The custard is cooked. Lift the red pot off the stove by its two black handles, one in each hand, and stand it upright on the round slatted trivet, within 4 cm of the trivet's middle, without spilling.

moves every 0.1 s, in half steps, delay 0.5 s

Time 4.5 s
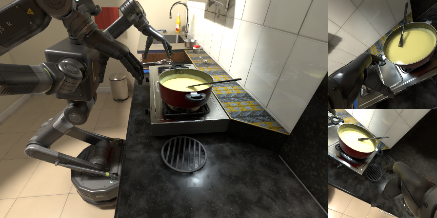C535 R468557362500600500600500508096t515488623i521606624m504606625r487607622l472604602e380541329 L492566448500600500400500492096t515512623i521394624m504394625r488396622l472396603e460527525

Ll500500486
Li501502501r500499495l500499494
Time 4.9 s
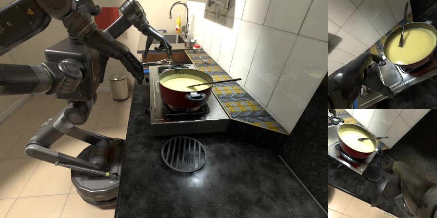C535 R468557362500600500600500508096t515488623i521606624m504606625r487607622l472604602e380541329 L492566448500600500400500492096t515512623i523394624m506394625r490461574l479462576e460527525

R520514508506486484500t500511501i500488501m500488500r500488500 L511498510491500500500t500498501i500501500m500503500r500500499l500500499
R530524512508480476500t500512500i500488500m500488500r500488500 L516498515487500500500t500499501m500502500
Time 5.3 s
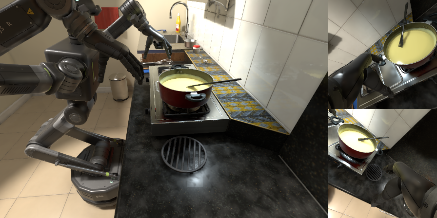C535 R468557362501600501600499509096t515489624i521604625m504605625r487605622l472603603e380542329 L492566448500600500400500492096t515512623i524397625m506394625r490460567l479461560e460527525

R548534517515480471500t500512500i500489500m500488500r500488500l501485502 L526498521478500500500
R547534515514484469500t500501500i500498500m500497500r500495500l500490501 L526498521478500500500
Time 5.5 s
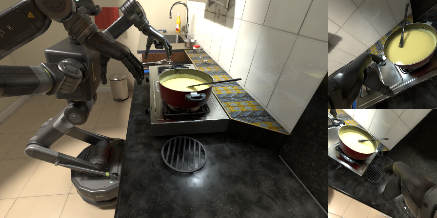C535 R470558363506600503599494513082t515498624i521595626m504596625r488596622l472596606e381546327 L493566448500600497400500492093t515507625i523401626m506397626r490460566l479461559e460528527

R546534513514486469500t500509499i500496499m500498499r500495500l500493500 L525498519478498500500
R545534510515488471500t500501500i500496500m500497500l500498500 L525498519479498499500
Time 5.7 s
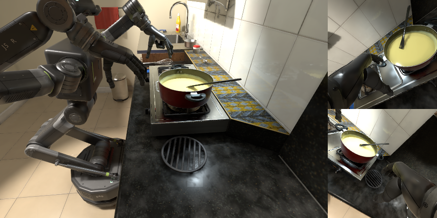C535 R474562364515599507597484520067t515505624i521587626m504588625r488588622l472595607e381553325 L495566449500600491400500491096t515508624i524398625m506397626r490460566l478461559e460530530

R542532509515492471500t500504500i500495500m500495500r500497500l500497500 L525498519479500499500
R542532509515496471500i500499500m500500501 L526500521478500500500
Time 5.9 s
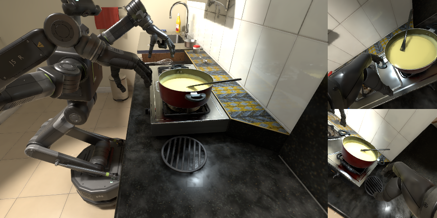C535 R480565366524596514593473526053t515513624i521580626m504581625r488581622l473585609e381557323 L498566451501599484400499491096t515509624i524397625m506397626r490460566l478461559e461533535

R537528509512500470500t501516498i500493499m500497500 L525502519478498500500
R537526507512504470500t500502500i500499500m500498500l500499500 L525502519479498499500
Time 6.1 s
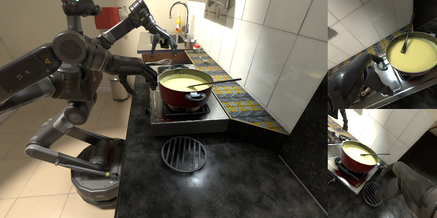C535 R485569368534592520587461529050t515514624i521579625m504580625r488578622l473580609e380560323 L501566453501597476400499491096t515509624i524398625m506397626r490460566l478461559e461536539

R531522505510508471500t500507499i500496500m500495499 L524502517479498499500
R525518506508508474500t499494501i500503501m500499500 L521502516482500500500e495522527
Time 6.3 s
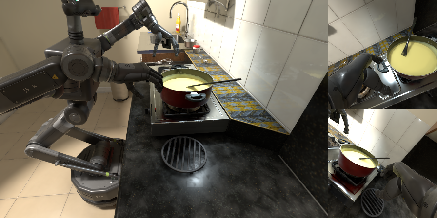C535 R490572369542587527582451530044t515517624i521575625m504576625r488576622l473579609e380563323 L504566454501595469400498491096t515509624i524398625m506397626r490460566l478461559e461539543

R521514507505508478500i500502500m500501500 L518500514484500499500
R519512511506508480500 L517502512484498499500
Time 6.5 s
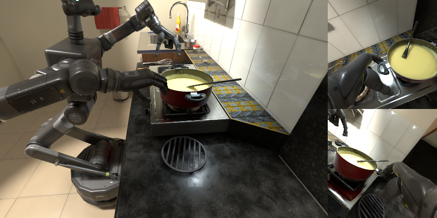C535 R495575370550581531576442528039t515521624i521574625m504576626r488575622l473578609e380564323 L506566456502592461400498490096t515509624i524398625m506397626r490460566l478461559e461542547

R519510516505510478500 L517504512484498499500
R520508515504514476500e545440505 L517506512486500498500
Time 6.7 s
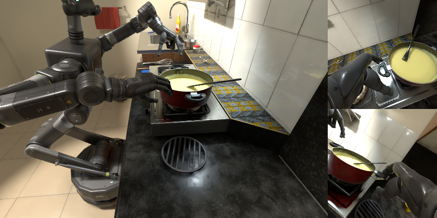C535 R499578370559574533570433523034t515524624i521572625m504574625r488575622l473577609e380565323 L509566457502589455401497490096t515509624i524398625m506397626r490460566l478461559e460545550

R521508516503516474500e554476496 L519508511484500499500
R520508519503520470500 L519512511482500500500
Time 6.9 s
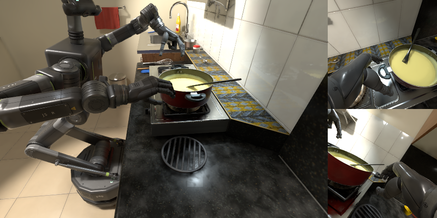C535 R501579370566568532565427520037t515522624i521573626m504573625r488575622l473577609e381561323 L511567458502587450401497490096t515509624i524398625m506397626r490460566l478461559e460547552

R517510521502522468500 L518516509482498500500
R514510520500522471500 L512518506482498500500
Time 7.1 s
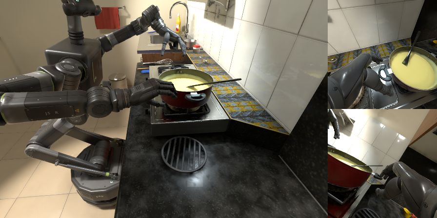C535 R503580372572562531560422517039t514520625i521574625m504574625r488575622l473577609e385552324 L513567459503584445401497490096t515509624i524398625m506397626r490460566l478461559e460550554

R508504516499516479500 L505514502487500500500
R505500511498512483500 L501508502491500500500
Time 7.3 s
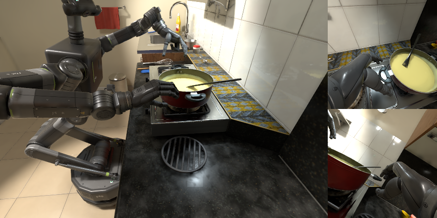C535 R506581373579555528554417513039t514520625i521574625m504575625r488575622l473577609e390549324 L515568460503581441401497490096t515509624i524398625m506397626r490460566l478461559e459552556

R501498506 L498502501
hold
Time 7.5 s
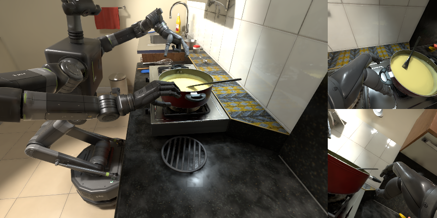C535 R508582375586545522545411508039t515520625i521574625m504575625r488575622l473577609e396553322 L517569460503577436401496490096t515509624i524398625m506397626r490460566l478461559e459556558

hold
R497498504500500500500
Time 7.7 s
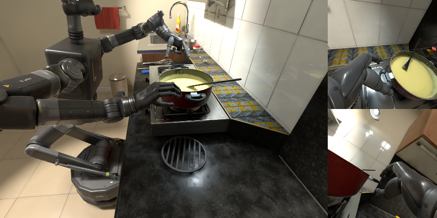C535 R510583376591538516538408505039t515520625i521574625m504575625r488575622l473577609e401558321 L518571460503573432401495490096t515509624i524398625m506397626r490460566l478461559e459559559

hold
hold
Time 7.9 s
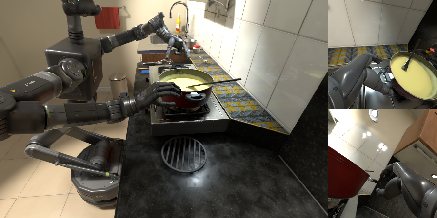C535 R510583376593535513534406505039t514520625i521574625m504575625r488575622l473577609e403561320 L518572460504572431401495490096t515509624i524398625m506397626r490460566l478461559e458560560

hold
hold
L497496504
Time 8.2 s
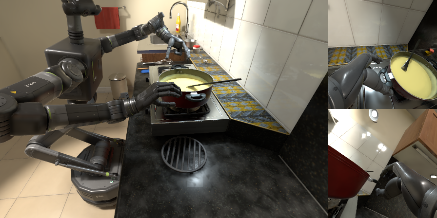C535 R510583376593535513534406505039t514520625i521574625m504575625r488575622l473577609e403561320 L518572460504572431401495490096t515509624i524398625m506397626r490460566l478461559e458560560

R497494504 L495496504
hold
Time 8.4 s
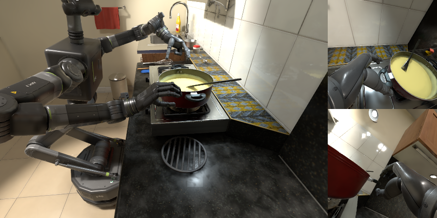C535 R510583377593535513534406505039t514520625i521574625m504575625r488575622l473577609e403561320 L518572460504572431401495490096t515509624i524398625m506397626r490460566l478461559e458560560

hold
R496496502
hold
R501498502 L498500501
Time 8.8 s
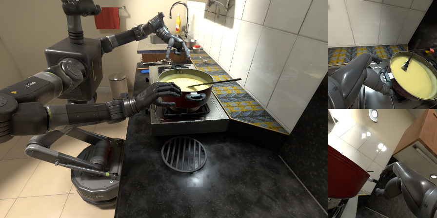C535 R510583377593535513534406505039t514520625i521574625m504575625r488575622l473577609e403561320 L518572460504572431401495490096t515509624i524398625m506397626r490460566l478461559e458560560

R514500506 L496508497
R528500509t501502500r500498500l500498500 L497520495
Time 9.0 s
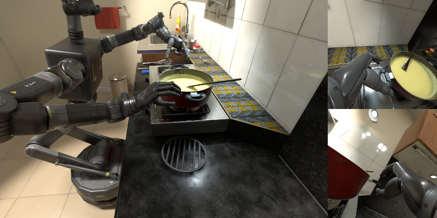C535 R510582377593535513534406505039t514520625i521574625m504575625r488575622l473577609e403561320 L518571460504572431401495490096t515509624i524398625m506397626r490460566l478461559e458560560

R543502511t501506499i500498500m500499500 L498530492
R547500511t500504500i500497500m500497500r500497500l500497500 L499534489t500499500i500501500
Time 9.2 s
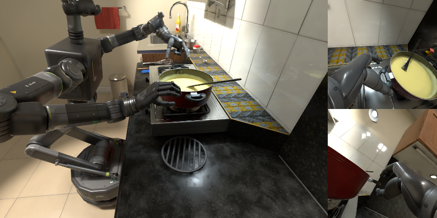C535 R510582377593535513534406505039t514520625i521574625m504575625r488575622l473577609e403560320 L518571460504572431401495490096t515509624i524398625m506397626r490460566l478461559e458560560

R549500510t500506499m500498500r500497500l500497500 L499534489t500493502i500503501m500503500
R542498509t500499500i500500501r500498500l500499500 L498530492t500496500i500503500
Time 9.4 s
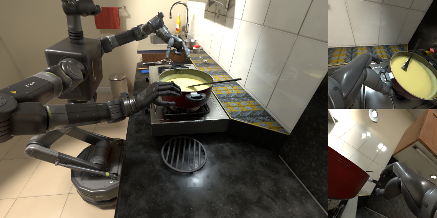C535 R511582377593535513534406505039t514520625i521574625m504575625r488575622l473577609e404562320 L518572460504572431401495490096t515509624i524398625m506397626r490460566l478461559e458560560

R533496509t500501500i500496500m500495500r500496500l500496500 L497522495t500497500i500504500m500504500
R519496507t501508498i500495499m500497499 L498512496t500494501i500502500m500503500r500500499
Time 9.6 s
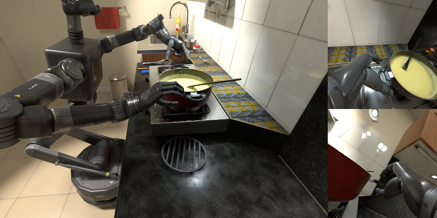C535 R515583378593535513534406505037t515522624i521574625m504574625r488574622l473575609e407566320 L518575459504572431401495490096t515509624i524398625m506397626r490460566l478461559e459561560

R506496504t500499500i500498499m500499500r500499500l500499500 Lt500501500i500499500m501500500r500499500
Rt500501500i500498500m500499500r500499500l500499500 L498500501t500496500i500501500m500502500
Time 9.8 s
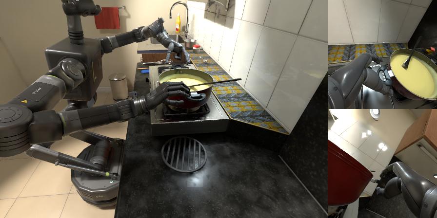C535 R521583379593535513534406505032t515525624i521571625m504572625r488572622l472574609e411571320 L518579458503572431401495490093t515507625i524399626m506398626r490460566l478461559e460563559

R498496501t500509498i500494499m500496500r500495500l500495500 Lt500487501i500507501m500507500r500499498l501499498
Rt500500501i500499501m500498501r500496500l500497500 Lt500501499i500501500m500503500r500500501l501500500
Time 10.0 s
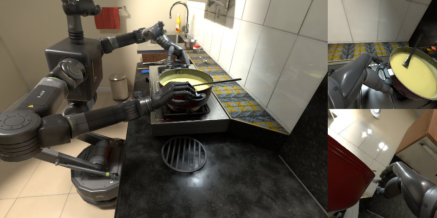C535 R525583380593535513535406505031t515525624i521571626m504571625r488570622l472573609e414575320 L518582457504572431401495490087t515503625i524402626m506401626r490460566l478461559e460565559

Rt500500501i500497500m500496500r500495500l500495500 Lt500500499i500501500m500506500r500501501l500500501
Rt500494501i500497500m500495500r500495500l500495500 Lt500507499i500497499m500509500
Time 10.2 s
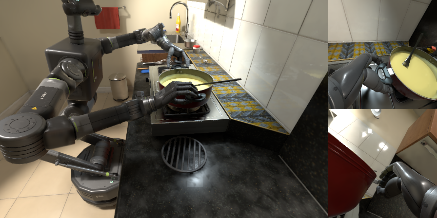C535 R526583380593535513535406505024t516529623i521567625m504569625r488568622l472570609e415576321 L518583457504572431401495490084t515501626i524402626m506402626r490460565l478461559e460565558

Ri500495500m500494500r500495500l500495500 Lt500501500i500498500m500504500
Ri500496500m500495500r500494500l500495500 Lt500485500i500507500m500505499r500500498l500500498
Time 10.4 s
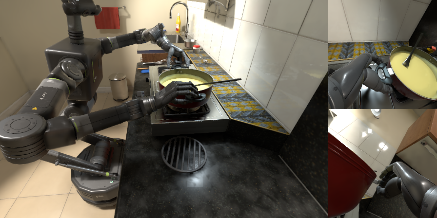C535 R526583380593535513534406505022t515530623i521566625m504568625r488567622l472569609e415576321 L518583457504572431401495490078t515497626i524404626m506404626r490459565l479461559e460565558

Ri500496500m500495500r500494500l500495500 Lt501469498i499515501m500510498r500500497l501500497
Ri500496500m500495500r500497500l500495500 Lt502465496i499518501m500514498r500500497
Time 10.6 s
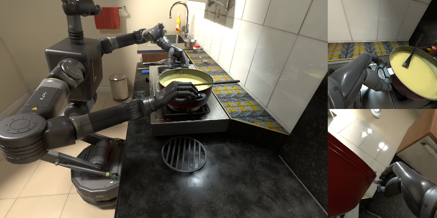C535 R526583380593535513534406505021t515530624i521565625m504566626r488564622l472567609e415576321 L518583457504572431401495490078t515498625i524404626m506407626r490460566l479461559e460565558

Ri500496500m500495500r500500499l501495500 Lt502469496i499517501r500500497l501499497
Rm500495500l501495500 L499496503499498498500t502467494i499522500m501514498r500500497
